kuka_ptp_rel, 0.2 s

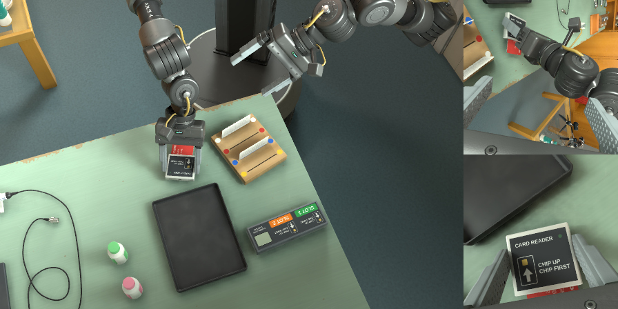R joints 80 -17 -91 29 -54 -22 -64, 725 86 26, 51 12 -85, 23 -97 0, 69. L joints 60 51 -34 118 -71 -4 -19, 557 208 230, 47 -67 -57, 4 -63 77, 105. Torso joints 637. Camera 1207 369 1105, -45 -14 -88, -31 95 0

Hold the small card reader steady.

R: PTP_REL {A1 2.30, A2 1.60, A3 1.84, A4 3.89, A5 -2.90, A6 -0.65, A7 2.37}
R: GRIP(59.4)
L: PTP_REL {A1 0.17, A2 -0.13, A3 -0.06, A4 -0.16, A5 -0.10, A6 0.01, A7 0.02}
L: GRIP(70.9)
